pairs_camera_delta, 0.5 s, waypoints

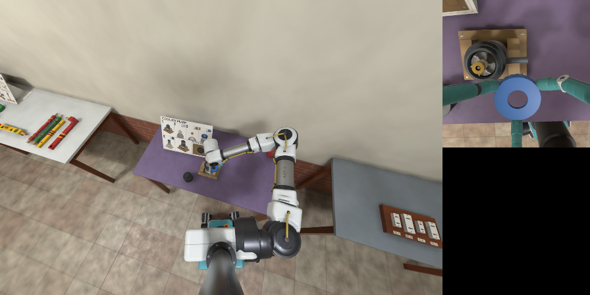R -53 138 1095, 0 48 88, 67 65 -36, 51, tips 0 -30 198, 28 17 199, -29 17 200. Base. Camera 1217, 0 -48 -88

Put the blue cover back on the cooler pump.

position x=-40 y=-32 z=+39 rotation rx=+0.0 ry=-16.9 rz=-30.5 grip=-15 thumb thumb_x=+0 thumb_y=+26 thumb_z=-8 index index_x=-36 index_y=-21 index_z=-14 middle middle_x=+37 middle_y=-20 middle_z=-14 | base forward=+0 left=+0 turn_left=+0.0
